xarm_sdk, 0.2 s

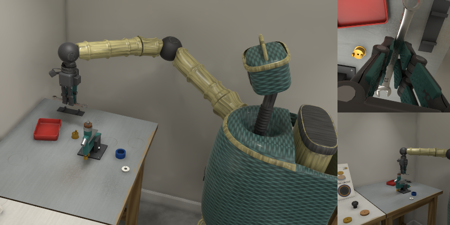R 854 -212 132, 0 -1 -100, -9 -100 1, 13. Camera 244 1119 1033, 10 -84 -54, -97 -20 13
arm.set_servo_cartesian([853.6, -212.2, 131.8, 179.7, -0.2, -5.4])
arm.set_gripper_position(99)

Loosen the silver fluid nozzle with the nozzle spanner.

arm.set_servo_cartesian([834.9, -167.4, 158.6, 179.6, 0.1, -8.4])
arm.set_gripper_position(0)
